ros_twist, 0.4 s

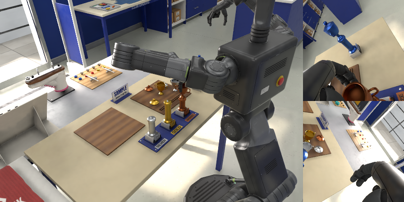R 519 -397 376, 1 0 -100, 71 71 0, 69, tips 15 5 124, 23 89 126, 7 88 126, -10 40 66, -21 39 60. L 335 61 189, 0 0 -100, -46 89 0, 46, tips 15 -15 124, 24 -77 125, 6 -77 125, -10 -40 62, -21 -40 56. Base. Camera -517 865 926, 67 -47 -58, -60 -80 -6

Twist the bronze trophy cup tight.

right_twist: {linear: {x: 0.000, y: -0.001, z: 0.000}, angular: {x: 0.00, y: 0.00, z: 0.00}}
right_gripper: {position: 0.069}
right_thumb: {thumb_x: 0.000, thumb_y: 0.000, thumb_z: 0.000}
right_index: {index_x: 0.000, index_y: 0.000, index_z: 0.000}
right_middle: {middle_x: 0.000, middle_y: 0.000, middle_z: 0.000}
right_ring: {ring_x: 0.000, ring_y: 0.000, ring_z: 0.000}
right_little: {little_x: 0.000, little_y: 0.000, little_z: 0.000}
left_twist: {linear: {x: 0.004, y: -0.002, z: 0.000}, angular: {x: 0.00, y: 0.01, z: -0.76}}
left_gripper: {position: 0.032}
left_thumb: {thumb_x: 0.000, thumb_y: 0.000, thumb_z: 0.000}
left_index: {index_x: 0.000, index_y: 0.000, index_z: 0.000}
left_middle: {middle_x: 0.000, middle_y: 0.000, middle_z: 0.000}
left_ring: {ring_x: 0.000, ring_y: 0.000, ring_z: -0.006}
left_little: {little_x: -0.001, little_y: 0.002, little_z: -0.003}
cmd_vel: {linear: {x: 0.000, y: 0.000}, angular: {z: 0.000}}
